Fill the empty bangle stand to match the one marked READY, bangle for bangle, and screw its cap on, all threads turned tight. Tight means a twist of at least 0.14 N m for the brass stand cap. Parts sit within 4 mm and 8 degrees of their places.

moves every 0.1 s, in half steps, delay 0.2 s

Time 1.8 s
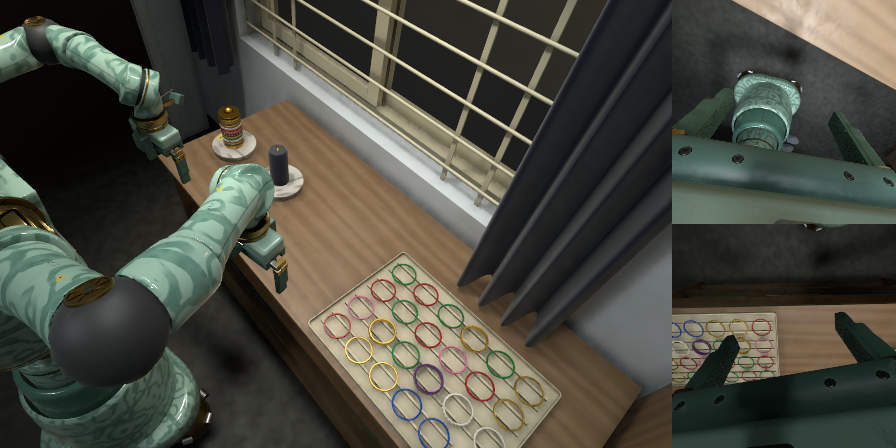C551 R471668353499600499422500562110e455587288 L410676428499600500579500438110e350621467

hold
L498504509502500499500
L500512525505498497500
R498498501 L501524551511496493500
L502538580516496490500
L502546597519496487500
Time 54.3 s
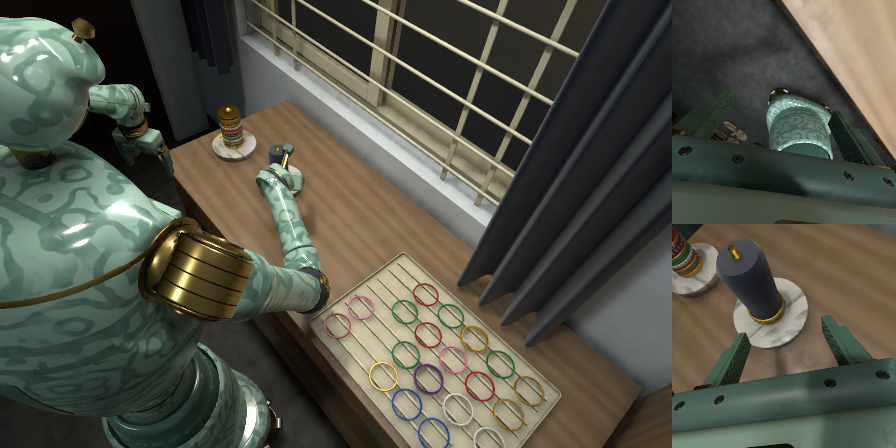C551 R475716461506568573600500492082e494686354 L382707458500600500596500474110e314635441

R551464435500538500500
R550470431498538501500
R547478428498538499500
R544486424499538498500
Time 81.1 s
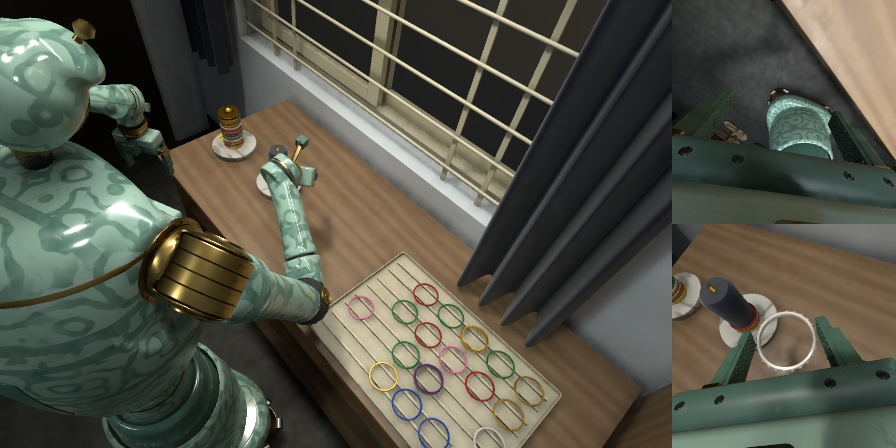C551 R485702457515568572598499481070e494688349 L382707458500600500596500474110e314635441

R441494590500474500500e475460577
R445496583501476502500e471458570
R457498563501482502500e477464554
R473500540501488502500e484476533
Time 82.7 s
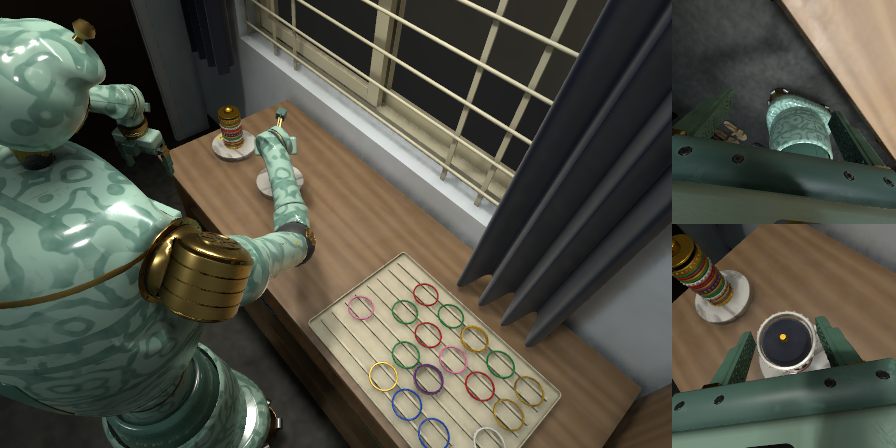C551 R467707485494568573600500508070e486675375 L382707458500600500596500474110e314635441

R500544500
R499558498
R499566498
R499566498
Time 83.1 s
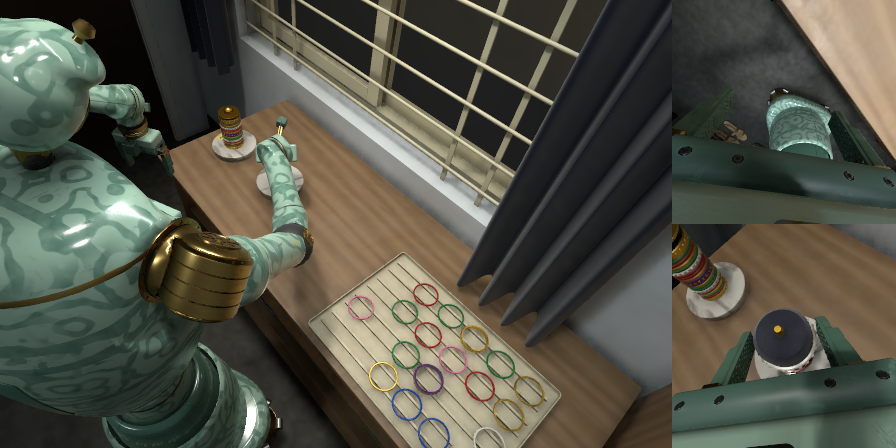C551 R467714486494568573600500508070e485675375 L382707458500600500596500474110e314635441

R499550498
R499530498500500500514
R500514500
hold
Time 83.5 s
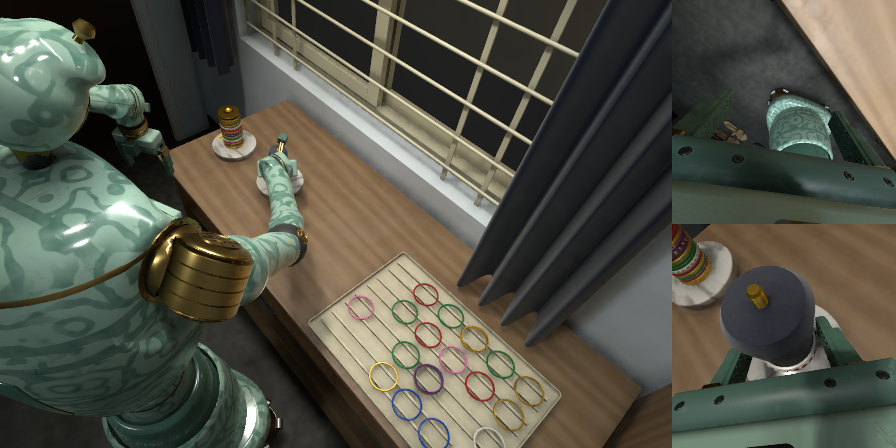C551 R467729485494568573600500508070e482676375 L382707458500600500596500474110e314635441

hold
R501496496
R502490485
R503480472
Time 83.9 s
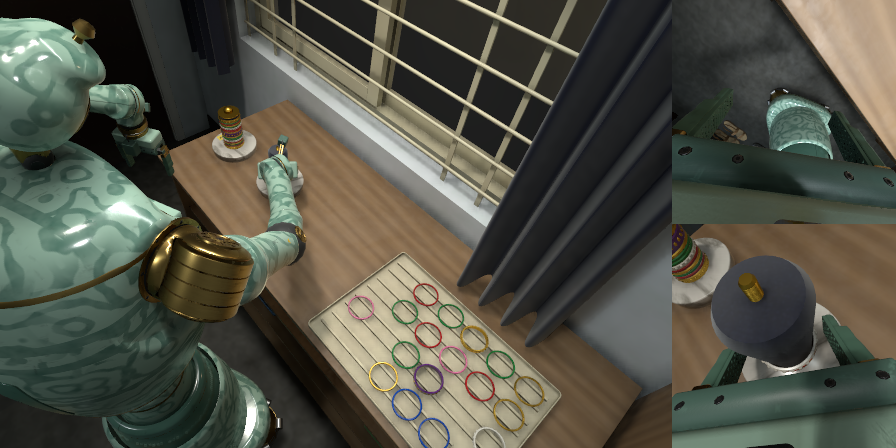C551 R467730485494568573600500508084e481676376 L382707458500600500596500474110e314635441

R507466449
R512454429500502500500
R530450426500510500500
R551450433500518500500
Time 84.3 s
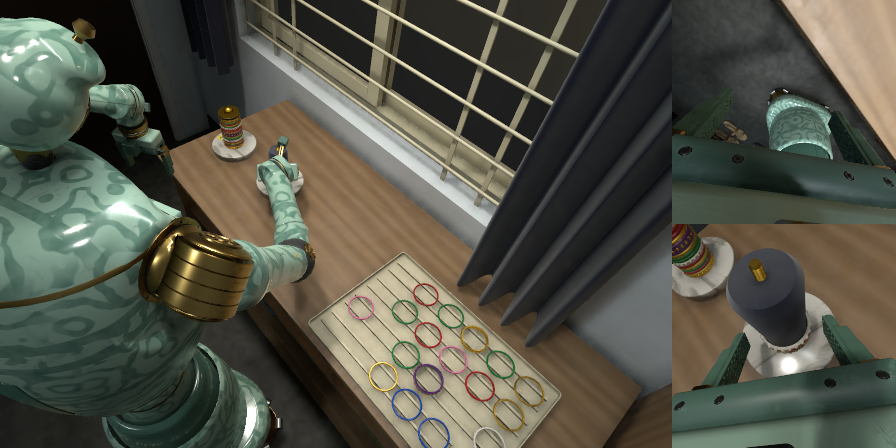C551 R468724477494568573600500508084e486680368 L382707458500600500596500474110e314635441

R565456442500526500500
R573460448500534500500
R576460451498536501500e505514464
R576460449498536501500e500514467
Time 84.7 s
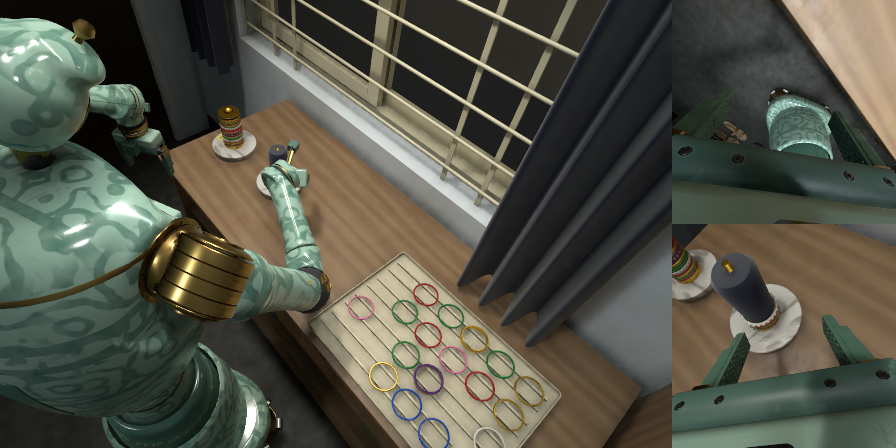C551 R479714462506568573600500492084e494686354 L382707458500600500596500474110e314635441

R577466447500538500500
R578472442499538498500
R577480439499538498500
R574488435500538500497
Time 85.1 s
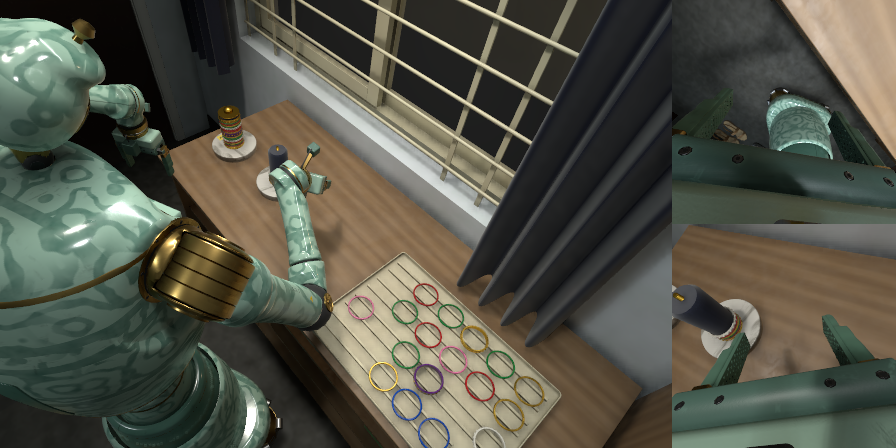C551 R496706451525568569594501465084e495688346 L382707458500600500596500474110e314635441

R573498431498538501500e490514461
R570506428498538501500
R565514425500538500500
R561522424499538498500
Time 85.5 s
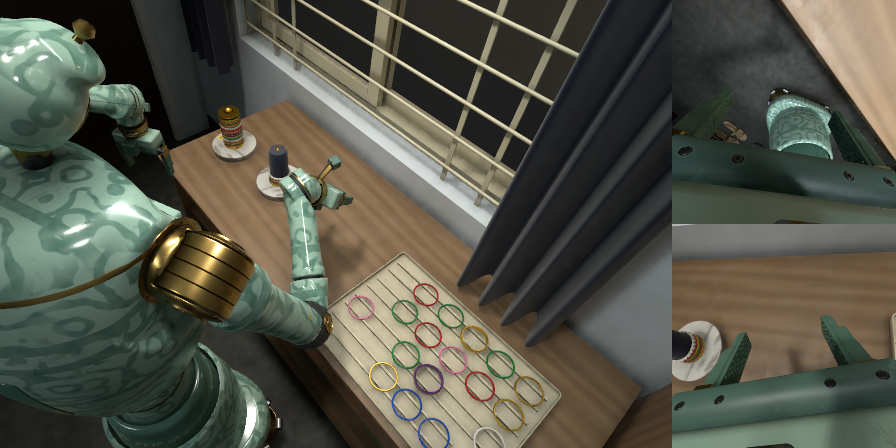C551 R512704436543568559581501441081e495691338 L382707458500600500596500474110e314635441

R558528423499538498500
R556532421500538500500
R554534422498538501500
R554536422498538501500
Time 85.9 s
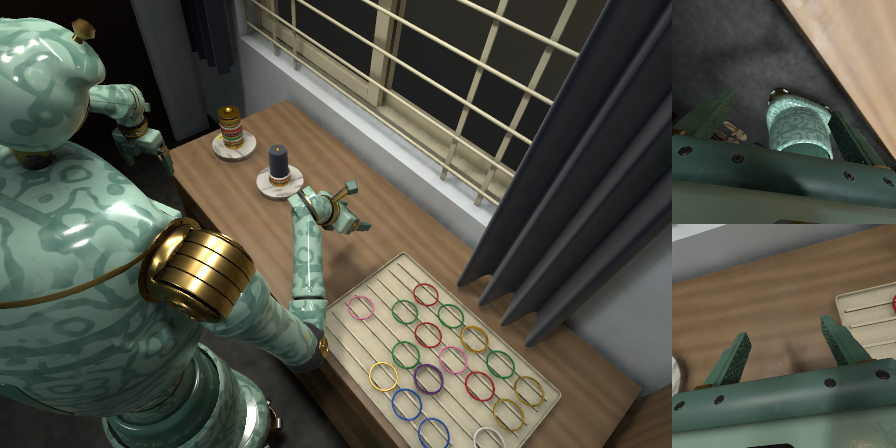C551 R523708422556568547564501423081e493693327 L382707458500600500596500474110e314635441

R552536422499538498500
R552536422499538498500
R552536422498538501500
R552534422498536501500
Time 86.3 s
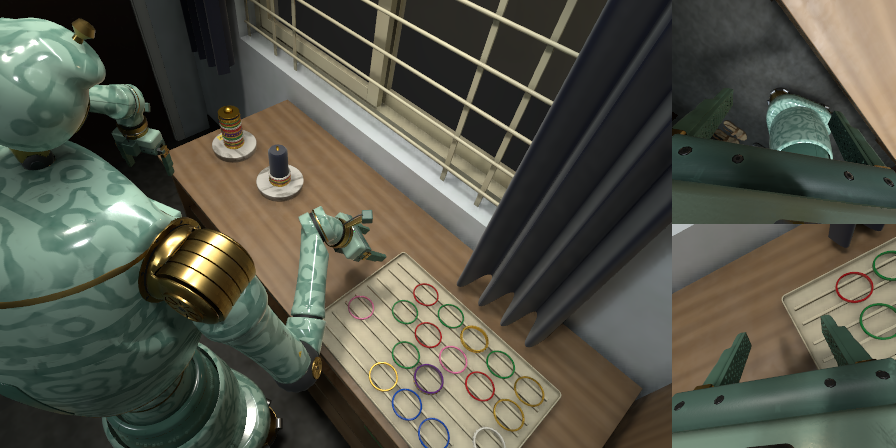C551 R536716403568568527537501407081e490694319 L382707458500600500596500474110e314635441

R552534422500536500500e483504484
R552534422500538500500
R549532425500536500500
R545530428498534501500
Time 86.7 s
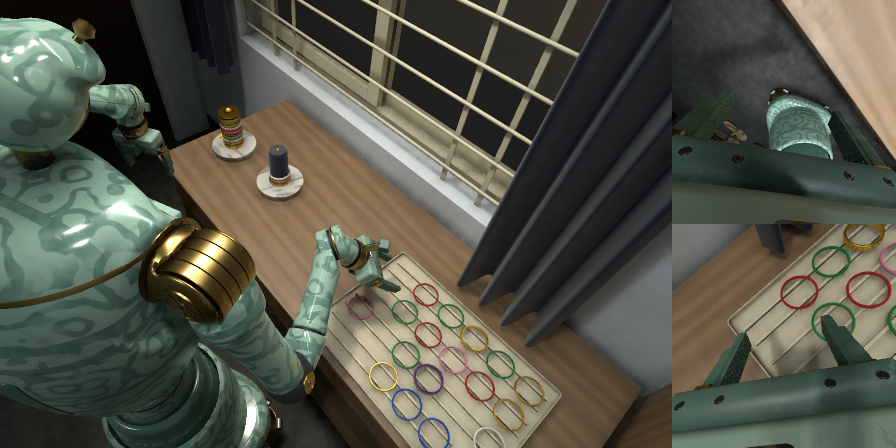C551 R547723388572568510514500401081e487695314 L382707458500600500596500474110e314635441

R535522445498526501500
R522514467500516500500
R509506485499508498500
R501500496
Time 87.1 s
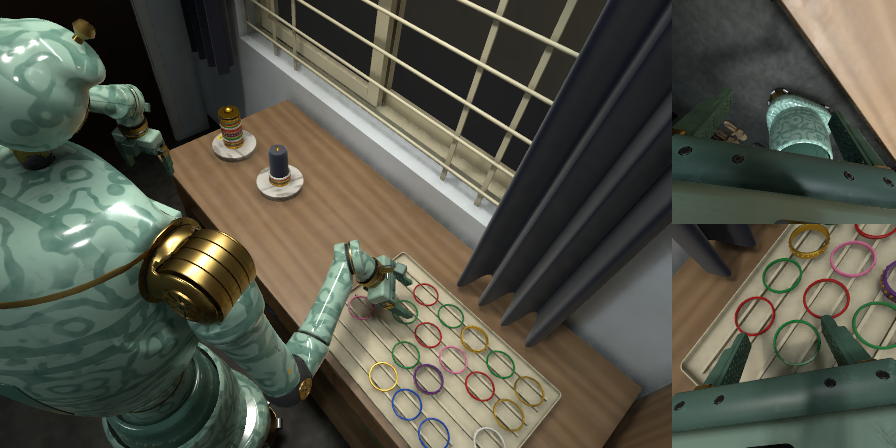C551 R557730372572568491488500401081e486695312 L382707458500600500596500474110e314635441

R499500498500500500500
hold
R500500500
R500508500
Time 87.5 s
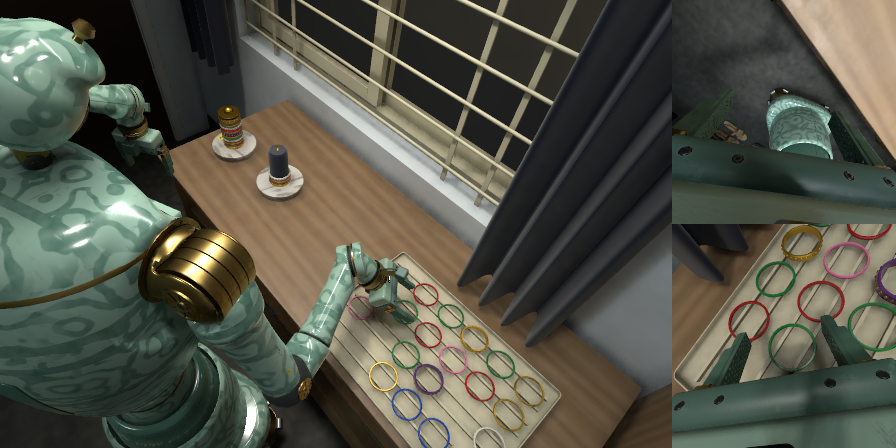C551 R558730371573568490486500401081e486695312 L382707458500600500596500474110e314635441

R499518498
R499530498
R498536499
R498532499
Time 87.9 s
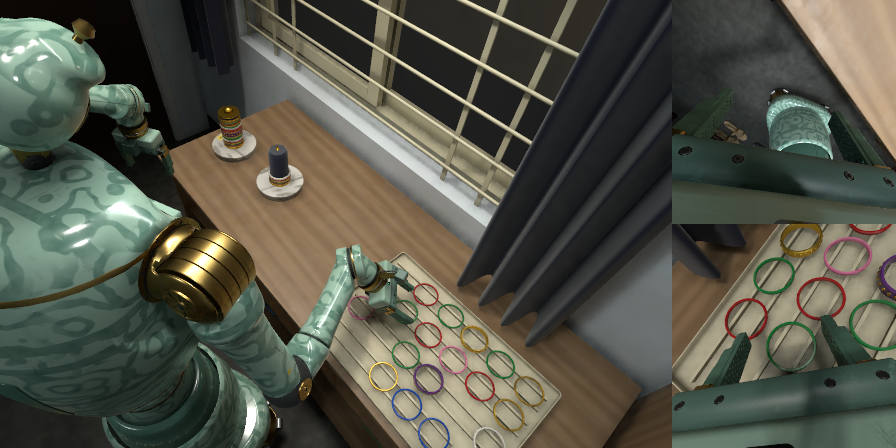C551 R558732371572568490486500401081e486695312 L382707458500600500596500474110e314635441

R499524498
R500514500
R500506500
hold
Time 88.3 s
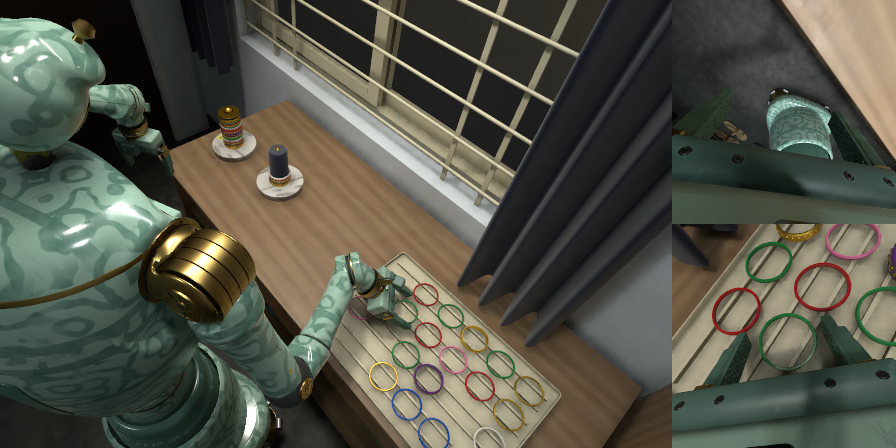C551 R558740371573568489486500401081e486695312 L382707458500600500596500474110e314635441

hold
R499500498500500500484
hold
hold
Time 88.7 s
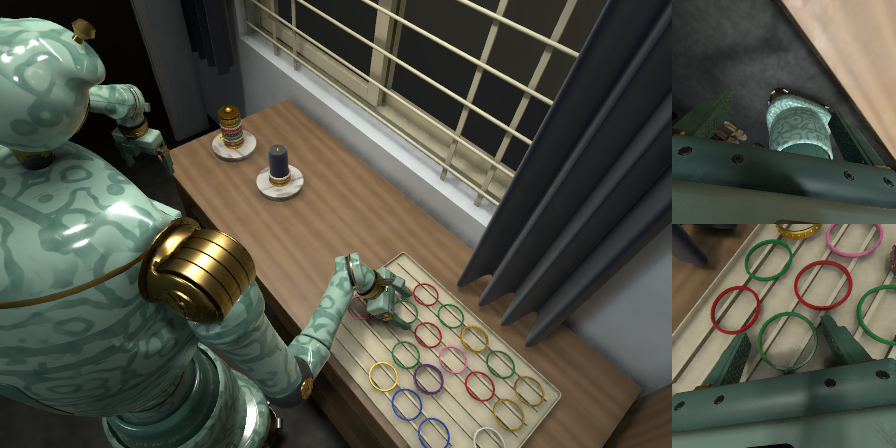C551 R558740371573568490486500401075e486695312 L382707458500600500596500474110e314635441

R500500500500500500496
R500496500
R498484501500494500500
R497466505500488500500
R485446521500478500500
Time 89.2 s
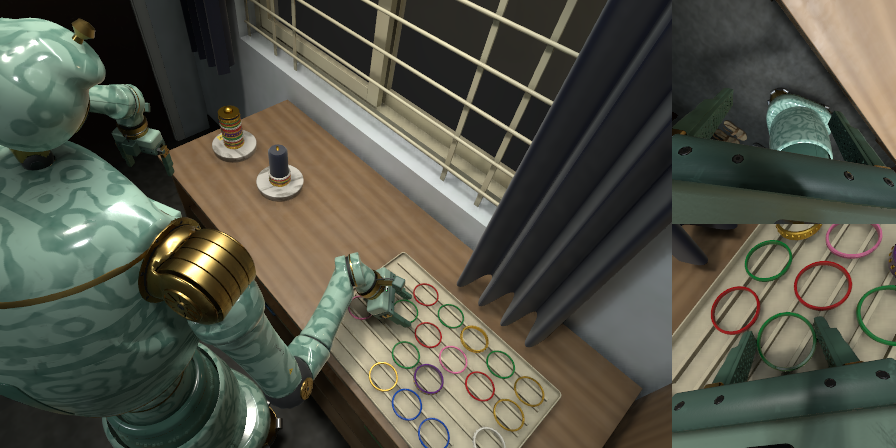C551 R557739371573568490486500401067e486695312 L382707458500600500596500474110e314635441

R468436544500470500500
R449448565500466500500
R438464580500464500500
R433470586500462500500
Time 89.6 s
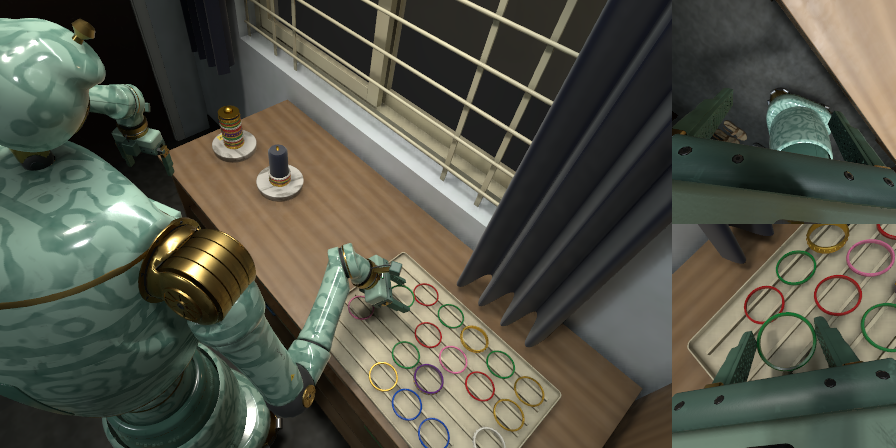C551 R552728378573568504505500400067e487694308 L382707458500600500596500474110e314635441

R432472588500462500500
R432472588500462500500
R432472588502462501500
R430472589502462501500
